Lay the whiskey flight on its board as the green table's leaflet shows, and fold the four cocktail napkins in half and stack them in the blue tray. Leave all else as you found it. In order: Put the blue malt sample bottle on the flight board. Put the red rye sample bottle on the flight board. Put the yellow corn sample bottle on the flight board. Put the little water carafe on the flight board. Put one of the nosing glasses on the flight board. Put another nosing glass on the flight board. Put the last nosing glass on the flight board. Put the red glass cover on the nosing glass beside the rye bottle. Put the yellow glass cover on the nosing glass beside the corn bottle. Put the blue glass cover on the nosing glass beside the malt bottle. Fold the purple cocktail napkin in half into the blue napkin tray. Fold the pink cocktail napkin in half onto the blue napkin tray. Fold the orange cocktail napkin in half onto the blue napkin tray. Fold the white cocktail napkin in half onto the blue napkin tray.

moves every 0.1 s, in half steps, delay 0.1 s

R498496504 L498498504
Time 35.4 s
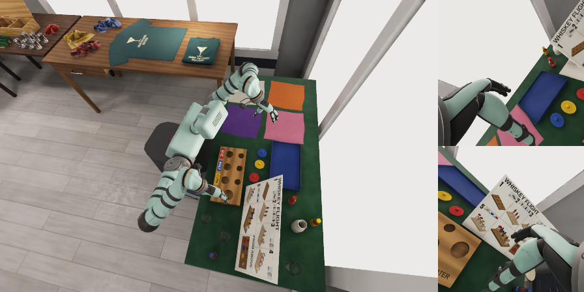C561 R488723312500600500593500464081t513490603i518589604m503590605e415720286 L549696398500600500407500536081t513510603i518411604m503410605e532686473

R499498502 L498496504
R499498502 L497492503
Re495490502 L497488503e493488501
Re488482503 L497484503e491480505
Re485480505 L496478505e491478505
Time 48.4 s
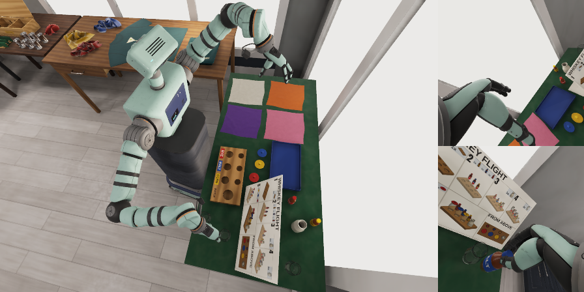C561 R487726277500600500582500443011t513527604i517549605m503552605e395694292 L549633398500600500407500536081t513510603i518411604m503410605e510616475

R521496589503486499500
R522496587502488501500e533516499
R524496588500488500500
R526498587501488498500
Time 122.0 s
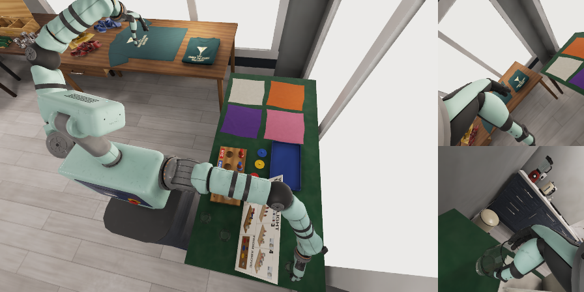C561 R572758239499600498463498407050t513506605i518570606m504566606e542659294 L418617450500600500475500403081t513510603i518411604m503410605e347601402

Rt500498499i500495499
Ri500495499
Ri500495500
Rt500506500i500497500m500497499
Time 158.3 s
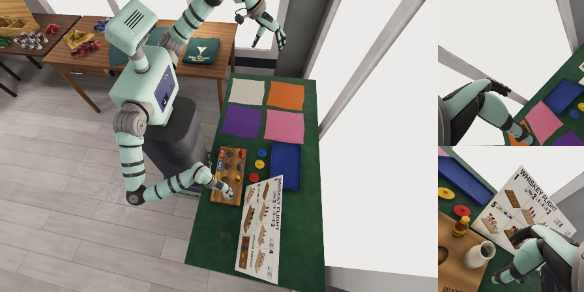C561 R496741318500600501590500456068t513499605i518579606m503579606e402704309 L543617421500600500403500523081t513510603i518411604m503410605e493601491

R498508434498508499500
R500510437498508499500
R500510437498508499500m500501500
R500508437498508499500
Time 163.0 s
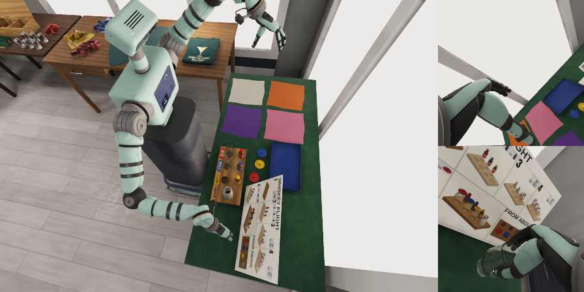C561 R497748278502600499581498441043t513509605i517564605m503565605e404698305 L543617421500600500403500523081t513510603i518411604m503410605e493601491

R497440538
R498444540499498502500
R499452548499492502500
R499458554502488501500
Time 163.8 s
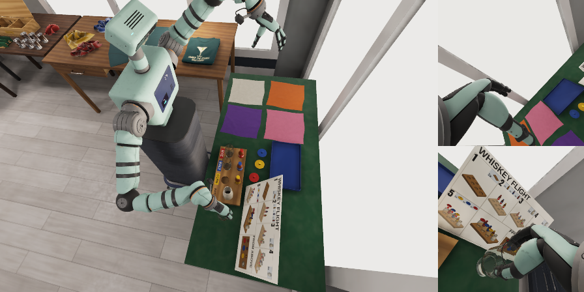C561 R497729298501600499587498452043t513509605i517564605m503565605e402692301 L543617421500600500403500523081t513510603i518411604m503410605e493601491

R502470562501486498500
R501476564502486501500
R501484565502488501500
R500492567500488500500
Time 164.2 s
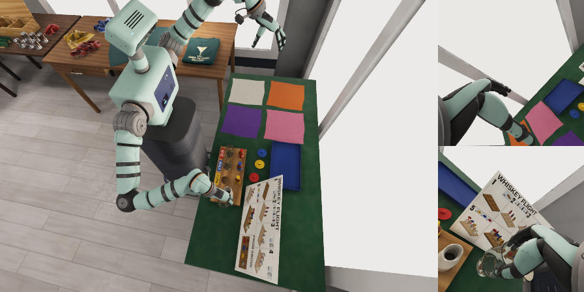C561 R497724312501600499592499461043t513509605i517564605m503565605e404692301 L543617421500600500403500523081t513510603i518411604m503410605e493601491

R500496567500490500500
R500496567500490500500
R502496568500490500500
R500496567502490501500
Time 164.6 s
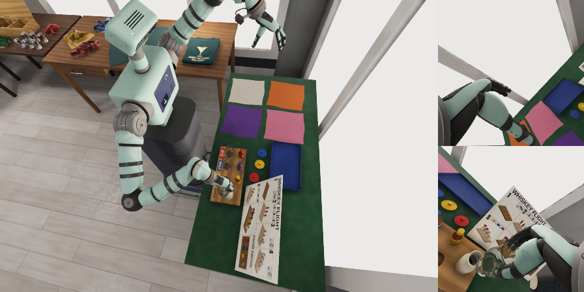C561 R498723326502600499595498469043t513509605i517564605m503565605e409695303 L543617421500600500403500523081t513510603i518411604m503410605e493601491

R499496569502490501500t500518497m501493499e528526516
R499496569500490500500
R502496568501490498500
R502500562501492498500
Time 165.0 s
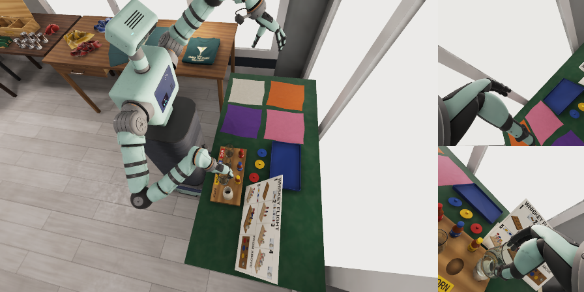C561 R498723341502600500597498476043t513509605i517564605m504565606e416700306 L543617421500600500403500523081t513510603i518411604m503410605e493601491

R498520545500494500500
R498538525
R497552512
R498558504
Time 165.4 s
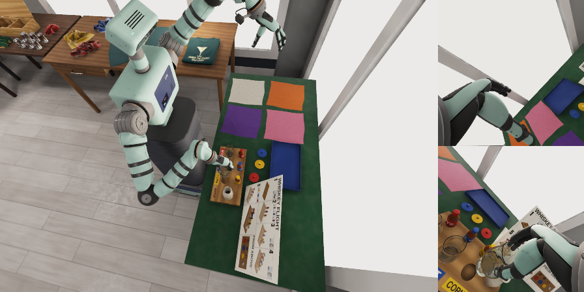C561 R498728349502600499598498480043t512509604i517564605m504565606e417704310 L543617421500600500403500523081t513510603i518411604m503410605e493601491

R497552501
R497542501
R497534501
R497530501
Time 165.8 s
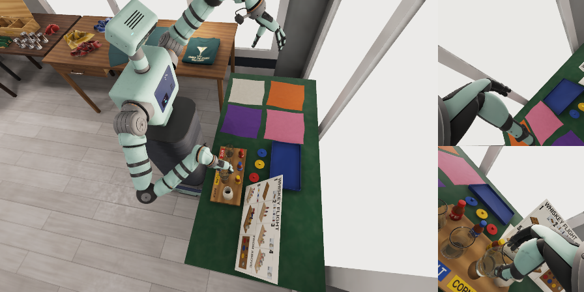C561 R498741349502600500598498480043t512509604i517564605m504565606e413708313 L543617421500600500403500523081t513510603i518411604m503410605e493601491

R499524502
R499520502
R497514501
R497506501
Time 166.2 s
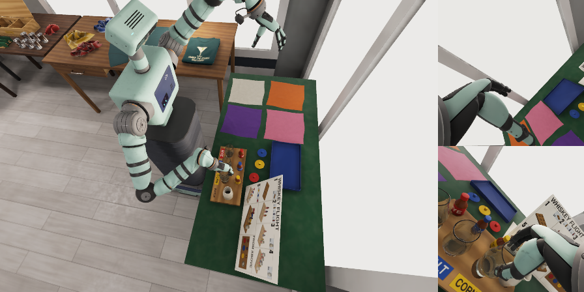C561 R498748349502600500598498480043t512509604i517564605m504565606e411710314 L543617421500600500403500523081t513510603i518411604m503410605e493601491

hold
R499498502
hold
hold
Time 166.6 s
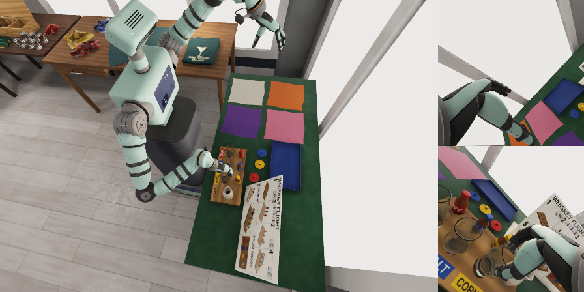C561 R498749349502600500598498480043t512509604i517564605m504565606e411710315 L543617421500600500403500523081t513510603i518411604m503410605e493601491

hold
R497498501
R497502501
R499504502
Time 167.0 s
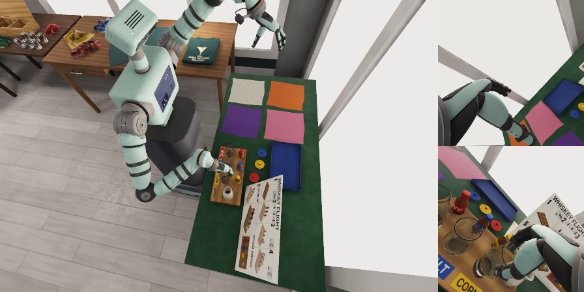C561 R498749349502600500598498480043t512509604i517564605m504565606e411710315 L543617421500600500403500523081t513510603i518411604m503410605e493601491

R499504502
R499504502
R497504503
R497504503
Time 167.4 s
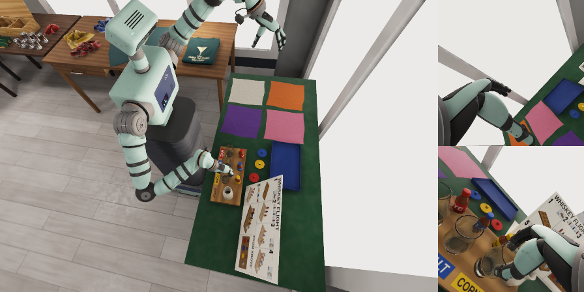C561 R498751349502600500598498480043t512509604i517564605m504565606e410711315 L543617421500600500403500523081t513510603i518411604m503410605e493601491

R499504502
R499504502
R499502502
R497500501
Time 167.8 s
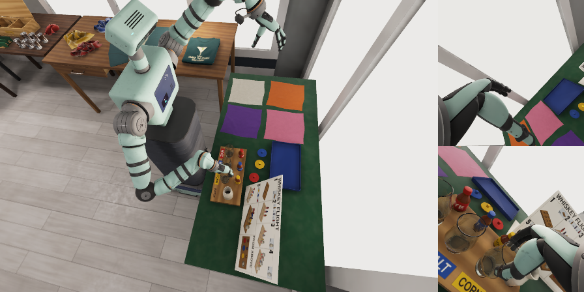C561 R498753349502600500598498480043t512509604i517564605m504565606e410711316 L543617421500600500403500523081t513510603i518411604m503410605e493601491

R497498501
hold
hold
R499498502
R499500502t502518498m500493498
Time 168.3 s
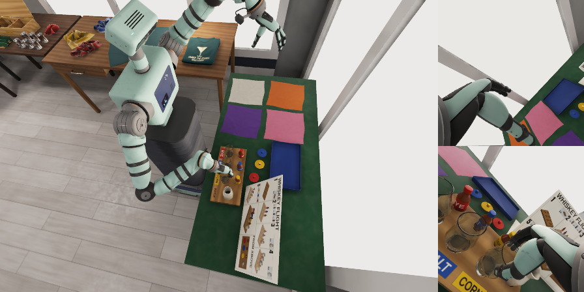C561 R498753349502600500598498480043t512509604i517564605m504565606e410712316 L543617421500600500403500523081t513510603i518411604m503410605e493601491

R499502502
R497504501
R497504501
R499502502
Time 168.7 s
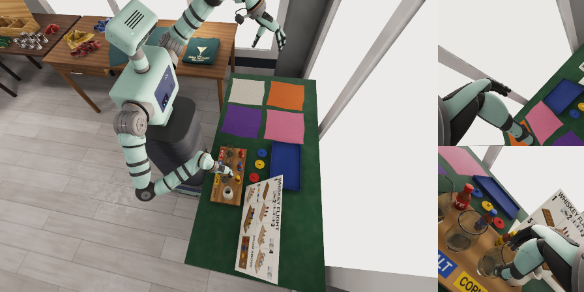C561 R498755349502600500598498480043t513509605i517564605m503565605e410712316 L543617421500600500403500523081t513510603i518411604m503410605e493601491

R498502504
hold
R497498501
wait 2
R499500502t500514499i500492499m500495499
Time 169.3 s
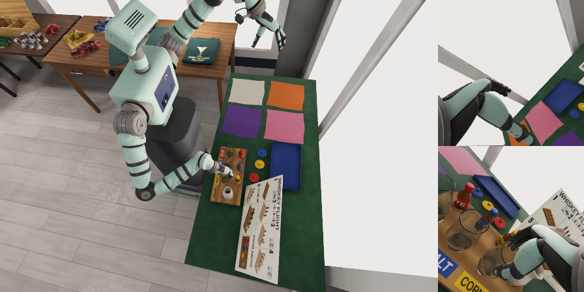C561 R498755349502600500598498480043t513508605i517564605m503565605e410712316 L543617421500600500403500523081t513510603i518411604m503410605e493601491

Rt500505500i500497500m500498500
Rt500499500i500501500m500501500
Rt500499500i500501500
Rt500499500i500502500m500502500
R497498501t500498500i500502500m500503500
Rt500495500i500507500m500507500
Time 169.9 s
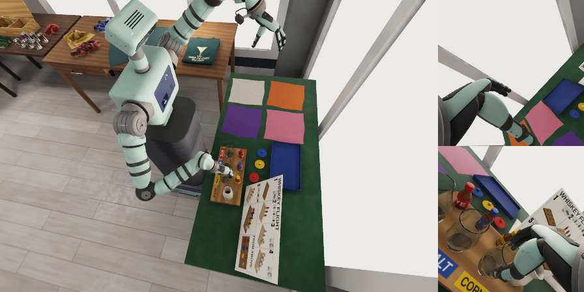C561 R498756349502600500598498480048t513506605i518567605m503567606e410712316 L543617421500600500403500523081t513510603i518411604m503410605e493601491

Rt500490500i500512500m500512500
Rt500493500i500511500m500511500
Rt500497500
hold
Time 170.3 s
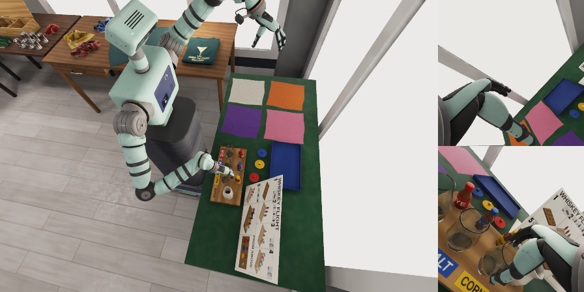C561 R498756349502600500598498480068t513498605i518579605m503579606e410712316 L543617421500600500403500523081t513510603i518411604m503410605e493601491

hold
R499492502
R499486502
R497476501
R497466501
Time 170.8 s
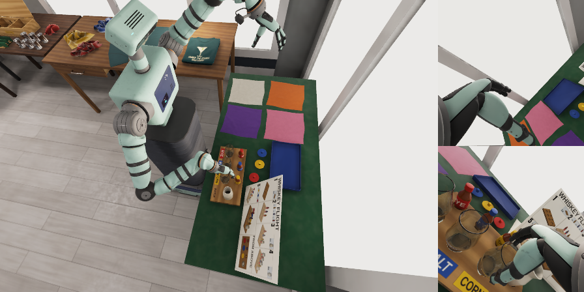C561 R498755349502600500598498480069t513498605i518579605m503580606e410712316 L543617421500600500403500523081t513510603i518411604m503410605e493601491

R499460502
R501454503
R519450501
R540452502t500502500i500497500m500498500
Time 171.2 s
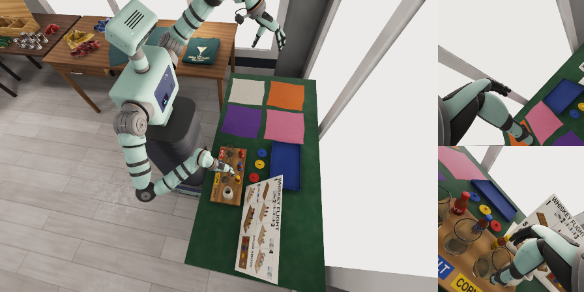C561 R499745349502600500598498480069t513498605i518579605m503580606e414710314 L543617421500600500403500523081t513510603i518411604m503410605e493601491

R561468504499508502500t500501500i500498500m501500500
R576488506499518502500t500506501i500495501m500498500
R583498509500522500500t500503500i500496500m500496500
R584504512500524500500t499506500i500495500m500493500e583506546
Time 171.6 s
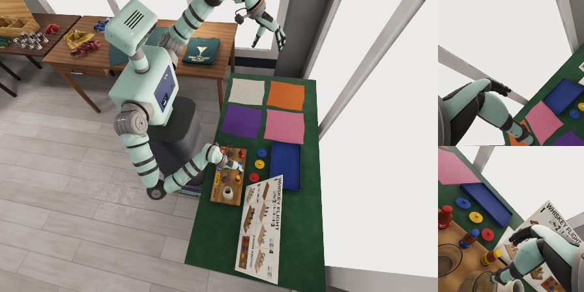C561 R513740350500600500596499471063t513502605i518576606m503578606e430711321 L543617421500600500403500523081t513510603i518411604m503410605e493601491

R584508512498526499500t499508500m500490500e582498548
R584508512498526499500t500509500i500494500m500494500
R580510510500524500500t500509500m500495500
R572516509501522498500t500508500i500495500m500495500
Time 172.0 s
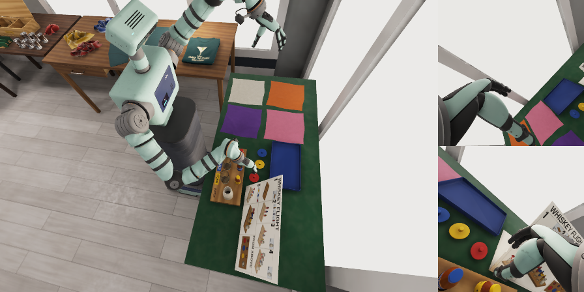C561 R530742352499600499589500455049t513509605i518571605m503570606e443711329 L543617421500600500403500523081t513510603i518411604m503410605e493601491

R545532506499514497500t500502500i500495500m500495500
R518548503499506497500t500503500i500495500m500494500
R502558501t500501499i500499499m500499499
R495562502t500507498i500497499m500498499
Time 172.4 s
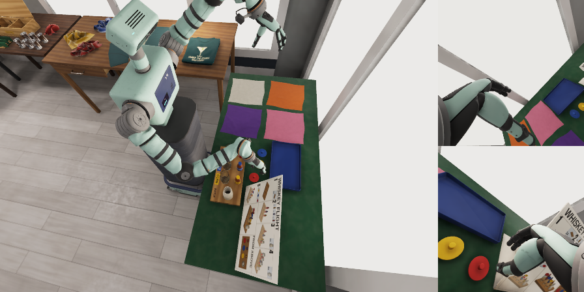C561 R541751354499600500584500446036t513515605i517564605m503563606e452710338 L543617422500600500403500523081t513510603i518411604m503410605e493601491

R493562501t500502500i500497500m500498500
R494560500t500503499i500498500m500498500e501504507
R497548501t501508499i500494500m500496500
R497536501t500499500i500499500m500499500
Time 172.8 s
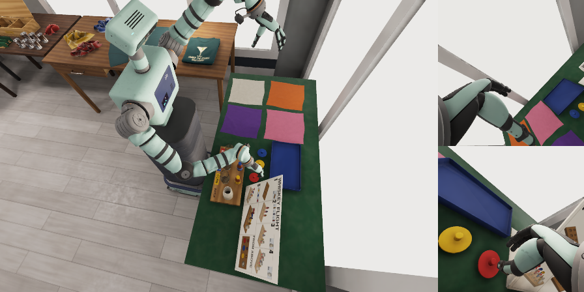C561 R540764354500600500584500446030t513519604i517561605m503562605e451711339 L543617422500600500403500523081t513510603i518411604m503410605e493601491

R497530501
R498528499500502500500
R498524499
R497518501
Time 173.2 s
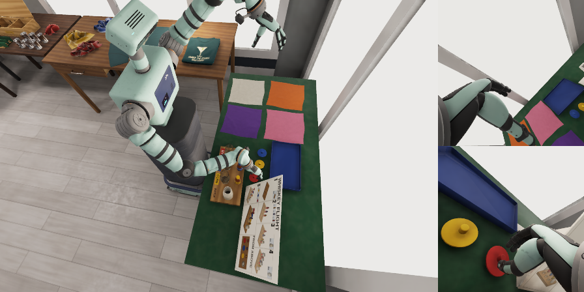C561 R541773354500600500583500445029t513519604i517560605m503560605e452712342 L543617422500600500403500523081t513510603i518411604m503410605e493601491

R497512501
R497506501
R497502501
hold
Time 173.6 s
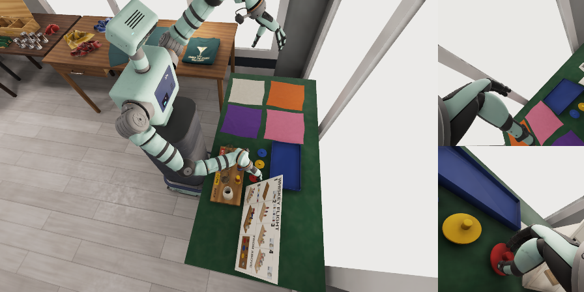C561 R541776354500600500583500445030t513518604i517560605m503560605e452712343 L543617422500600500403500523081t513510603i518411604m503410605e493601491

hold
hold
R498496499
hold
R499496497
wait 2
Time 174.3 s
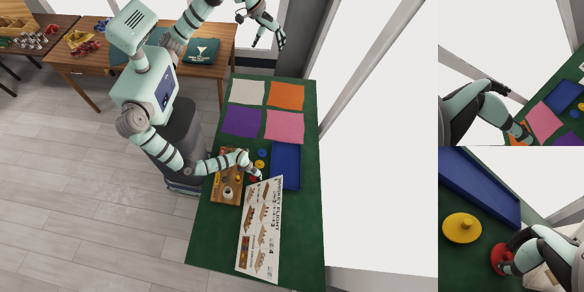C561 R541776353500600500583500445030t513518604i517560605m503560605e452712343 L543617422500600500403500523081t513510603i518411604m503410605e493601491

hold
R497496501
R495496502t500502500i500498500m500498500
Rt500504500i500496500m500495500
hold
Rt500504500i500496500m500495500
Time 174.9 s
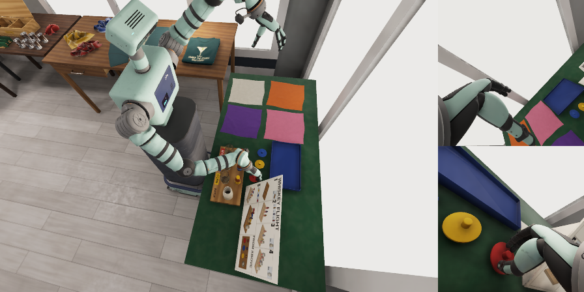C561 R540776354500600500583500445025t513520604i517558605m503557605e452713343 L543617422500600500403500523081t513510603i518411604m503410605e493601491

Rt500504500i500496500m500495500
Ri500496500m500495500
Rt500503500i500496500m500495500
Rt500503500i500496500m500495500
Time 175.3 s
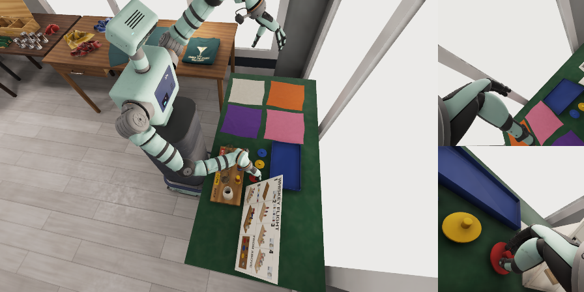C561 R540776354500600500583500445015t513524604i517553605m503552605e452713343 L543617422500600500403500523081t513510603i518411604m503410605e493601491

Rt500504500i500496500m500495500
Rt500504500i500496500m500495500
Rt500499500i500496500m500499500
Ri500495500m500500499
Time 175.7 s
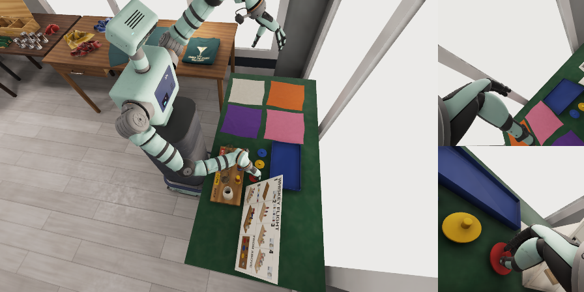C561 R540776354500600500583500445009t513527605i517549605m503548606e452712343 L543617422500600500403500523081t513510603i518411604m503410605e493601491

Rt500504499i500499499m500498499
Rt500510498i500498499m500497499
Rt501511497i500498498m500496499
Rt500509498i500497499
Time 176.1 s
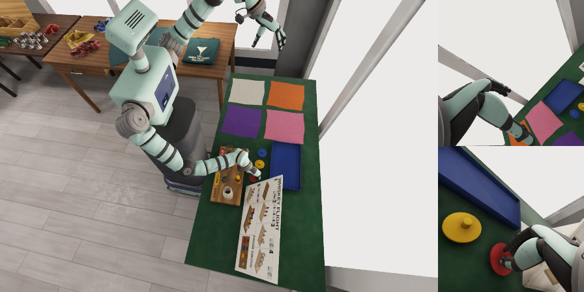C561 R540776354500600500583500445008t513527604i518548605m503547605e452713343 L543617422500600500403500523081t513510603i518411604m503410605e493601491

Ri500496499
Rt500507498
hold
hold
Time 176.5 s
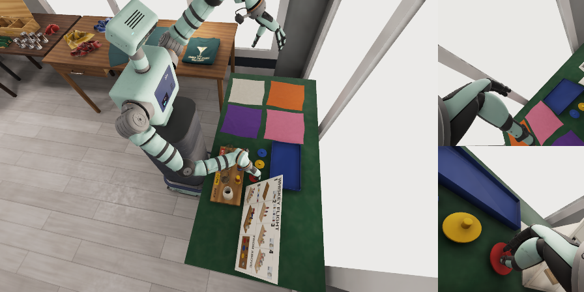C561 R540776354500600500583500445007t513528605i518547605m503547606e452713343 L543617422500600500403500523081t513510603i518411604m503410605e493601491

R498492499
R498486499
R499480502
R499476502
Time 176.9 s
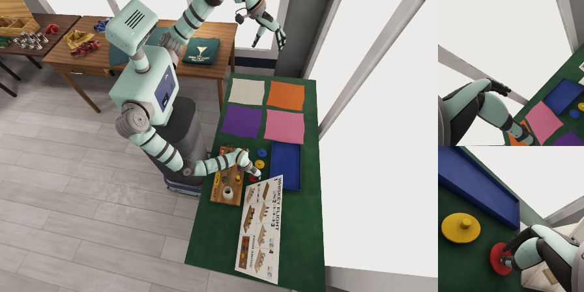C561 R540775353500600500583500445007t513528604i518547605m503547606e452712342 L543617422500600500403500523081t513510603i518411604m503410605e493601491

R497474501
R497474501
R497478501
R498484499
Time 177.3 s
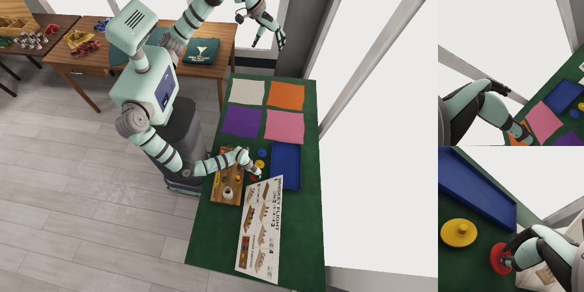C561 R540770354500600500583500445007t513528604i518547605m503547606e451712341 L543617422500600500403500523081t513510603i518411604m503410605e493601491

hold
hold
Rm501495498
hold
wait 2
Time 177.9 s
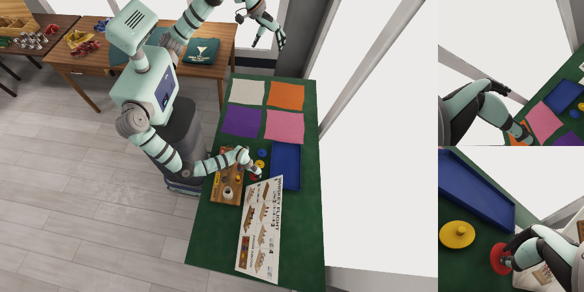C561 R540769354500600500583500445007t513528604i518547605m504547606e451712341 L543617422500600500403500523081t513510603i518411604m503410605e493601491

hold
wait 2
R497490501
R499482502e503494493
R499468502e505492489
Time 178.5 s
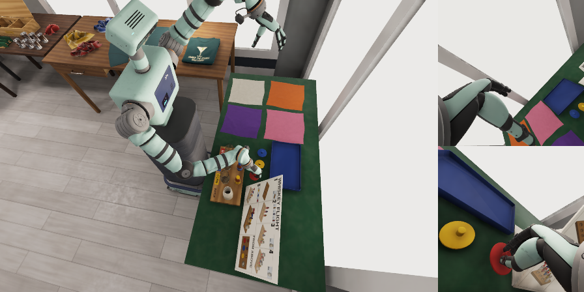C561 R540768354500600500583500445007t513528604i518547605m504547606e451712340 L543617422500600500403500523081t513510603i518411604m503410605e493601491

R499452502
R500442500
R498436499
R495432502
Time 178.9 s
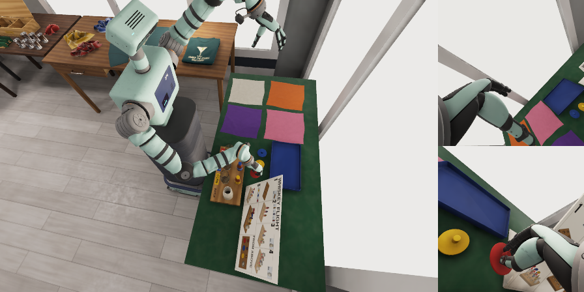C561 R540756354500600500583500445007t513528604i518547605m504547606e451711338 L543617422500600500403500523081t513510603i518411604m503410605e493601491

R491430505t500509497i499496498m500495497
R486436512500496500500t501510497i499495498m500494497e501492492
R478448521500492500500t501511497
R466466535498486499500
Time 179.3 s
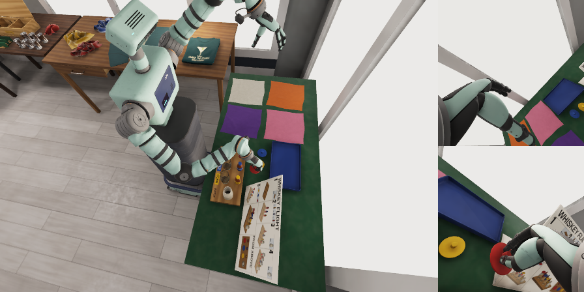C561 R538742356500600500585500448007t514528604i517547605m503547605e451710336 L543617422500600500403500523081t513510603i518411604m503410605e493601491

R454484548498480499500
R450490553501478498500t500510497
R449492554501476498500
R449492554498476499500e476512494
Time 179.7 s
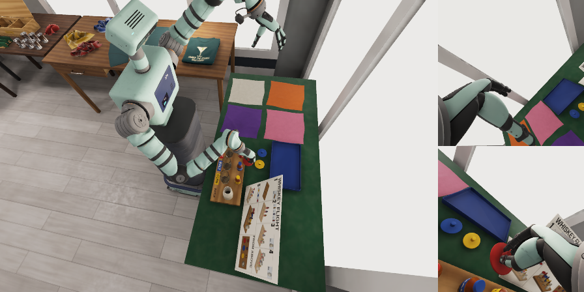C561 R527740367502600499593498462006t514528604i517547605m503547605e444714336 L543617422500600500403500523081t513510603i518411604m503410605e493601491

R449492554500478500500
R449492554500478500500
R451492555501476498500
R449492554501476498500
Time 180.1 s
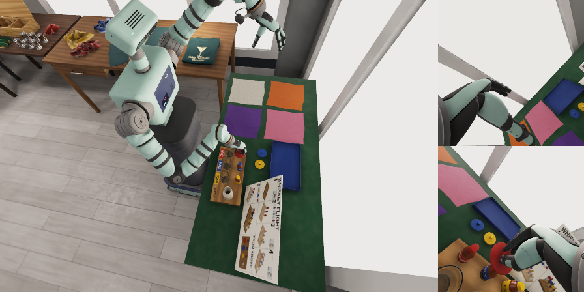C561 R518739377503600499597497477006t514528604i517547605m503547605e440717335 L543617422500600500403500523081t513510603i518411604m503410605e493601491

R449492554501478498500
R452494551500478500500e490506502
R460498544500480500500e494504500
R474506526500488500500e494504500
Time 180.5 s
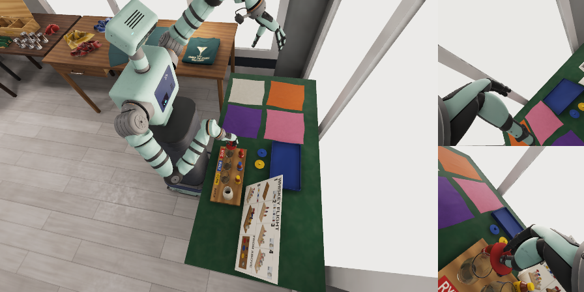C561 R506738390505600500600495496006t514528604i517547605m503547605e436719336 L543617422500600500403500523081t513510603i518411604m503410605e493601491

R488512512500496500500t499508497i500496498e494502498
R496510505t498507498i500497499
R497508501
Rt499507498
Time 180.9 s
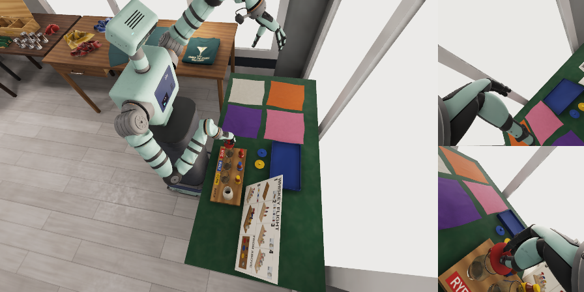C561 R505741391505600500600495498007t513527604i518547605m503547605e435720336 L543617422500600500403500523081t513510603i518411604m503410605e493601491

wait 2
R500498500
R498502499t499509498
R497504501
R497506501
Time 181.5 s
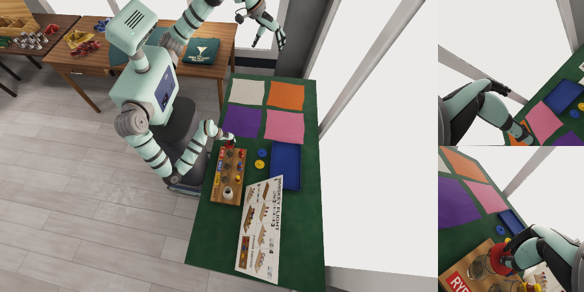C561 R505742391505600500600495498007t513528605i518547605m503547605e434720336 L543617422500600500403500523081t513510603i518411604m503410605e493601491

R498506499t500509497i500496498
R498506499
R497508501
R497508501i499496499
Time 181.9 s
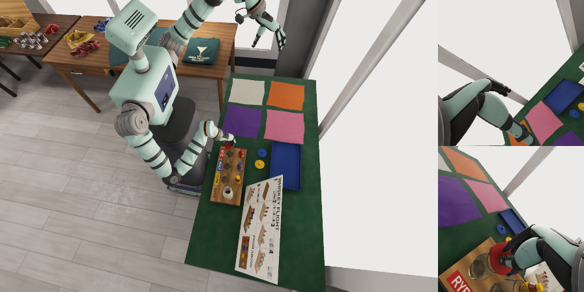C561 R505744391505600500600495498007t513528605i518547605m503547605e434720335 L543617422500600500403500523081t513510603i518411604m503410605e493601491

R497506501t499510497
R497506501m501494497
R498508499
R498508499
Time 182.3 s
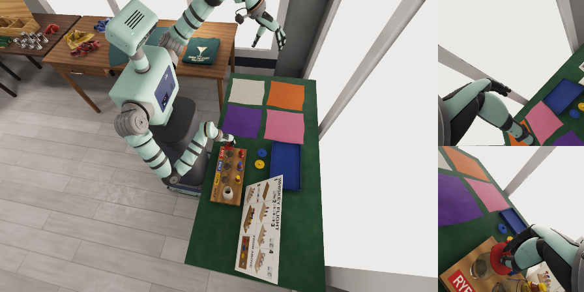C561 R505746391505600500600495498007t513528604i517547605m504547605e433720335 L543617422500600500403500523081t513510603i518411604m503410605e493601491

R497504501
R497502501
hold
hold
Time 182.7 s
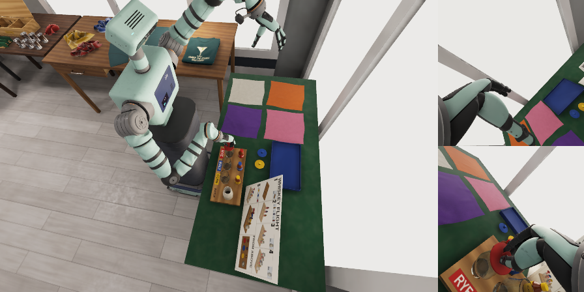C561 R505747391505600500600495498007t513528604i517547605m504547605e433720335 L543617422500600500403500523081t513510603i518411604m503410605e493601491

hold
R498498499
R498500499
R497502501
hold
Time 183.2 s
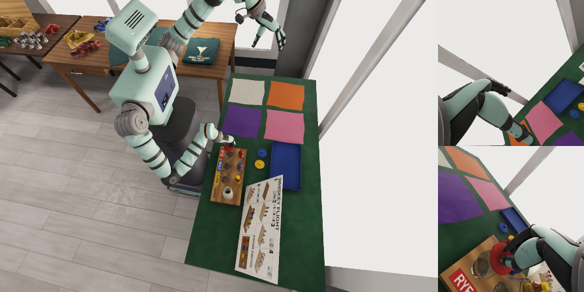C561 R505748391505600500600495498007t513528604i517547605m504547605e433720335 L543617422500600500403500523081t513510603i518411604m503410605e493601491

R499498502
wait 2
Rt500508498i500497499m500495498
Rt500503499i500499499m500498499
Rt500499500i500501500m500501500
